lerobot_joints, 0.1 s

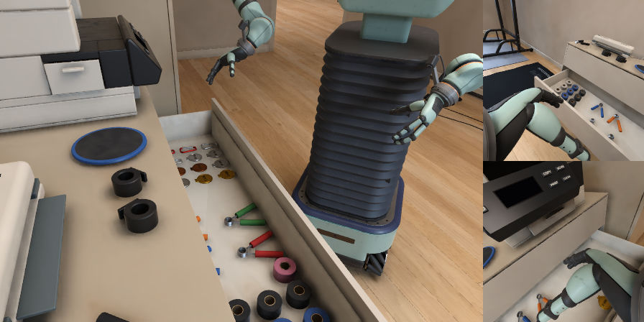R joints -25 84 -31 137 4 -87 -121, 275 -438 459, 83 8 -56, -17 -91 -38, 81, tips 13 -10 103, 18 89 104, 3 90 105. L joints -10 24 -22 129 41 -59 79, 339 91 439, 1 -80 -59, -93 -22 29, 81, tips 13 10 103, 18 -89 104, 3 -89 105. Torso joints 165. Camera 1216 64 829, -77 -35 -54, -42 91 1
{"right_j1.pos": -25.4, "right_j2.pos": 83.6, "right_j3.pos": -31.3, "right_j4.pos": 137.1, "right_j5.pos": 3.9, "right_j6.pos": -86.9, "right_j7.pos": -121.3, "right_grip.pos": 100, "right_thumb_x.pos": 12.6, "right_thumb_y.pos": -10.3, "right_thumb_z.pos": 103.3, "right_index_x.pos": 17.8, "right_index_y.pos": 89.0, "right_index_z.pos": 104.3, "right_middle_x.pos": 3.4, "right_middle_y.pos": 89.6, "right_middle_z.pos": 105.3, "left_j1.pos": -9.6, "left_j2.pos": 23.6, "left_j3.pos": -21.6, "left_j4.pos": 129.3, "left_j5.pos": 41.3, "left_j6.pos": -59.0, "left_j7.pos": 79.5, "left_grip.pos": 100, "left_thumb_x.pos": 12.7, "left_thumb_y.pos": 10.2, "left_thumb_z.pos": 103.3, "left_index_x.pos": 17.8, "left_index_y.pos": -89.0, "left_index_z.pos": 104.3, "left_middle_x.pos": 3.4, "left_middle_y.pos": -89.5, "left_middle_z.pos": 105.3, "t1.pos": 165.2}

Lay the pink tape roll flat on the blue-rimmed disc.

{"right_j1.pos": -27.7, "right_j2.pos": 85.9, "right_j3.pos": -29.5, "right_j4.pos": 139.1, "right_j5.pos": 2.6, "right_j6.pos": -88.0, "right_j7.pos": -117.8, "right_grip.pos": 100, "right_thumb_x.pos": 12.6, "right_thumb_y.pos": -10.3, "right_thumb_z.pos": 103.3, "right_index_x.pos": 17.8, "right_index_y.pos": 89.0, "right_index_z.pos": 104.3, "right_middle_x.pos": 3.4, "right_middle_y.pos": 89.6, "right_middle_z.pos": 105.3, "left_j1.pos": -9.8, "left_j2.pos": 23.6, "left_j3.pos": -21.0, "left_j4.pos": 132.5, "left_j5.pos": 40.8, "left_j6.pos": -60.0, "left_j7.pos": 80.0, "left_grip.pos": 100, "left_thumb_x.pos": 12.7, "left_thumb_y.pos": 10.2, "left_thumb_z.pos": 103.3, "left_index_x.pos": 17.8, "left_index_y.pos": -89.0, "left_index_z.pos": 104.3, "left_middle_x.pos": 3.4, "left_middle_y.pos": -89.4, "left_middle_z.pos": 105.3, "t1.pos": 140.4}
